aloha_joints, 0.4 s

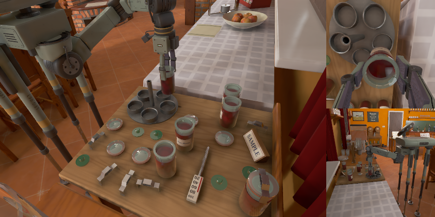R joints -78 110 71 112 -116 -98 -40, 625 120 140, 1 0 -100, -1 100 0, 57. Torso joints 542. Base. Camera 888 -457 504, -34 67 -66, 91 40 -7
[-1.359, 1.926, 1.244, 1.949, -2.020, -1.717, -0.695, 0.48, 0.542, 0.000, 0.000, 0.000]

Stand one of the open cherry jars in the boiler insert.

[-1.423, 1.912, 1.220, 2.018, -2.036, -1.718, -0.702, 0.43, 0.541, 0.000, 0.000, 0.000]
